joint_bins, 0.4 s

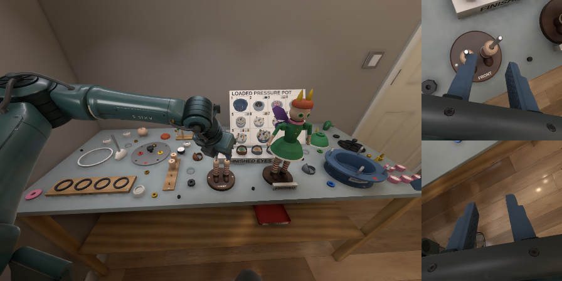R joints 120 82 -102 108 -88 89 25, 436 -426 936, 31 2 -95, 1 -100 -2, 35. L joints 111 36 -104 115 -102 64 66, 489 60 906, 48 -21 -85, -33 -94 5, 37. Torso joints 251. Base. Camera 117 13 1200, 82 19 -54, 22 -97 -1

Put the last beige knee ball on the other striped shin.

127 130 127 126 128 126 125 82 124 112 135 122 129 120 128 86 128 128 128 128
